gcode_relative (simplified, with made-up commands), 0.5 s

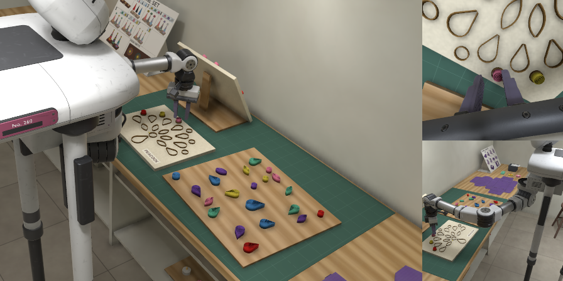R 755 291 851, 0 0 -100, -67 75 0, 30. Base. Camera -296 -977 1843, 58 60 -55, 77 -63 11

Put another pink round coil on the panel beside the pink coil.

G91 G1 X20.5 Y-100.1 Z16.1 A0.1 B-0.1 C-1.7 S32.8
